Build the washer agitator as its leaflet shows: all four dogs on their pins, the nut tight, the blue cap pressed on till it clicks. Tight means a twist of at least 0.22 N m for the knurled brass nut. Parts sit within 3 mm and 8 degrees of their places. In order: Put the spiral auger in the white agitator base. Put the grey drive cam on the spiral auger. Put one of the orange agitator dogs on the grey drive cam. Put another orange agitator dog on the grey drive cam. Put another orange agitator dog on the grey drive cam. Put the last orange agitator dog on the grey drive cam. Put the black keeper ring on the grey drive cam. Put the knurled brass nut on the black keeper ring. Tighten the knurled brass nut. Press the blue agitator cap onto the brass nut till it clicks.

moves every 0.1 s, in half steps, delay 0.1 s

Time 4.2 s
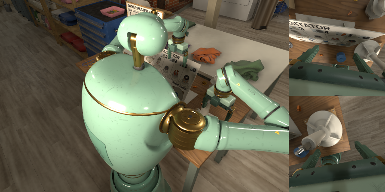C543 R576662388500600500561500420110e606618322 L542647477500600500561500421110e475602502

hold
R498494499e499486497 L498494499e496486498
R498480499e496462495 L498480499e492460493
R498464499501500498500e493438492 L496462498501500498500e491434488
R496450498e490426492 L497448496e490424485
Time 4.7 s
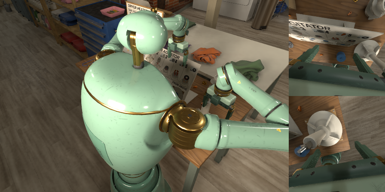C543 R576659388500600500561500420110e605615322 L542644477500600500561500421110e475599502

R497444496e489426492 L499444497e493426484
R500448500e489432492 L500448500e494434485
R500450500e488436493 L500450500e494436485
R498456499e489440494 L498456499e495442488
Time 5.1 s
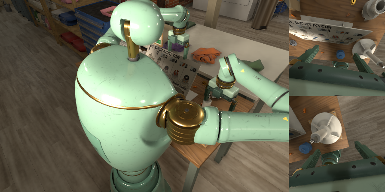C543 R576648388501600501561500421110e603599320 L542633477500600500561500421110e473583499

R500454500e489440494 L498454499e496442486
R500456500e490442497 L500456500e498446487
R500466500e490450497 L500466500e499454490
R500480500499500502500e492460498 L502482501e500464491
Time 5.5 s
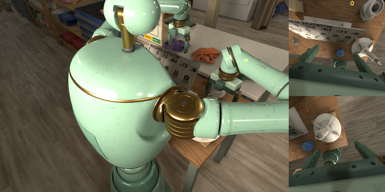C543 R576639388501600501561500421110e601587320 L542624477500600500561500421110e472571496

Re496478498
R500500500 L500500500499500502500
hold
hold
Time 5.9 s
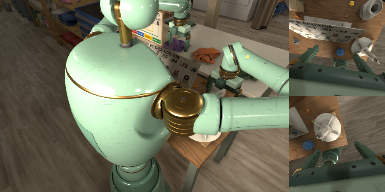C543 R576638388500600500561500421110e600582319 L542623477500600500561500421110e472567495

hold
B500500497
B500502488
B501504474
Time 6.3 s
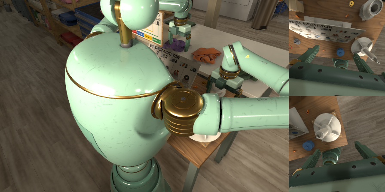C543 R576637387500600500560500420110e600582319 L543622477500600500561500421110e473567495

B502506460
B503507448
B503509438
B503510430
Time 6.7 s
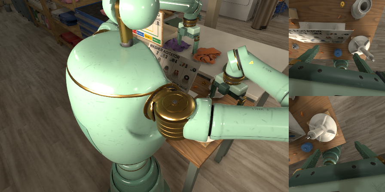C543 R577637377500600500550500413110e593582308 L555622470500600500550500414110e485567496

B503511424
B504511423
B504511424
B504510427
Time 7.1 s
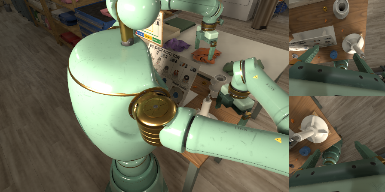C543 R576637359500600500530500405110e577582289 L574622455500600500530500405110e511566496

B503509433
B503508441
B502507453
B501505466
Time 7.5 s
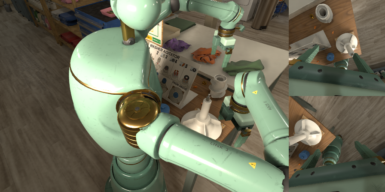C543 R571637344500600500512500401110e558582274 L588622438499600500512500401110e534566490

B501503480
hold
hold
hold
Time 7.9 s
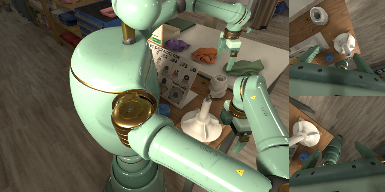C543 R570637340500600500507500400110e551582270 L591622434499600500507500400110e542566487

hold
hold
L507508513
L514518528
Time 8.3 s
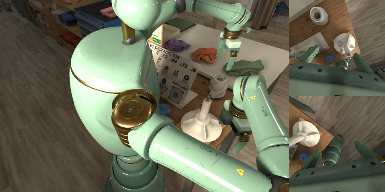C543 R570637341500600500507500400110e551582271 L591622434500600500507500400110e542566487

L523530545
L530536558
L535546565
L538552571
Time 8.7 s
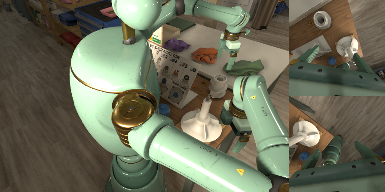C543 R570637341500600500507500400110e551582271 L596629444499600500507500400110e541571490

L540556572
L540558572499502497500
L537560570
L537562570
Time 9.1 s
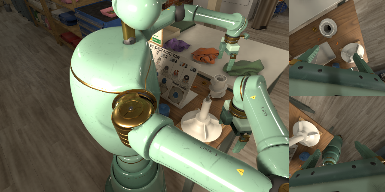C543 R570637341500600500507500400110e551582271 L604642459499600499506500400110e541580493

L535566565
L534570558
L527570547
L518568533
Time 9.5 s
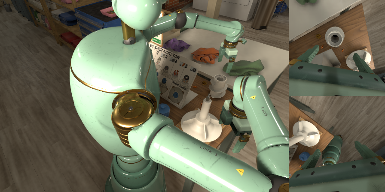C543 R570637341500600500507500400110e551582271 L611656473499600499506499400110e542589492

L509556516
L504540505
L501520498
L501506498
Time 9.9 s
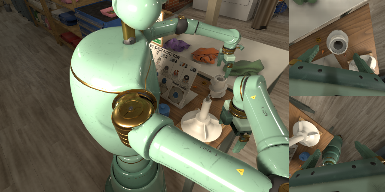C543 R570637341500600500507500400110e551582271 L613667476499600500506500400110e544596489

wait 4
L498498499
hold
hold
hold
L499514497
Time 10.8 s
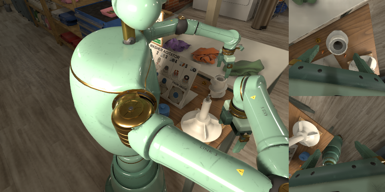C543 R570637341500600500507500400110e551582271 L613667476500600500506500400110e544596489

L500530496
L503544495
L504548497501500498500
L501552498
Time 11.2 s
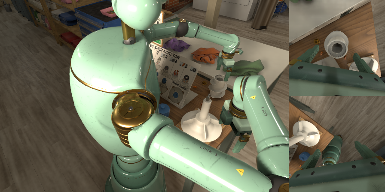C543 R570637341500600500507500400110e551582271 L614674475500600500506500400110e545599487

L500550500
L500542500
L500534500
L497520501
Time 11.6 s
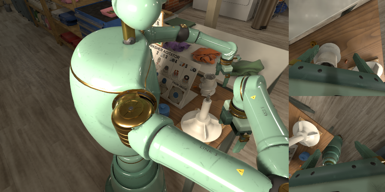C543 R570637341500600500507500400110e551582271 L614684475500600500506500400110e546605484

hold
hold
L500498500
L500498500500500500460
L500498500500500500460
